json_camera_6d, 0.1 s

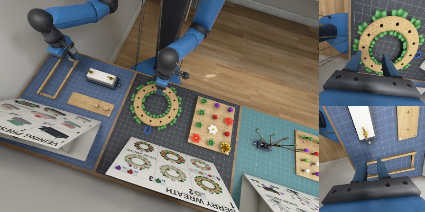R -426 -220 728, -8 34 94, -36 87 -34, 30. L 11 -94 737, -9 33 94, -30 89 -35, 60. Base. Camera 758, 9 -33 -94
{"right": {"position": [-0.426, -0.220, 0.728], "rotation": [0.928, 0.369, -0.053, -0.364, 0.867, -0.341], "gripper": 0.030}, "left": {"position": [0.011, -0.094, 0.737], "rotation": [0.951, 0.310, -0.016, -0.296, 0.891, -0.346], "gripper": 0.060}, "base": [0.000, 0.000, 0.000]}

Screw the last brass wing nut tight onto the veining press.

{"right": {"position": [-0.433, -0.222, 0.729], "rotation": [0.927, 0.372, -0.048, -0.366, 0.866, -0.341], "gripper": 0.030}, "left": {"position": [0.011, -0.094, 0.737], "rotation": [0.951, 0.310, -0.016, -0.296, 0.891, -0.345], "gripper": 0.060}, "base": [0.000, 0.000, 0.000]}
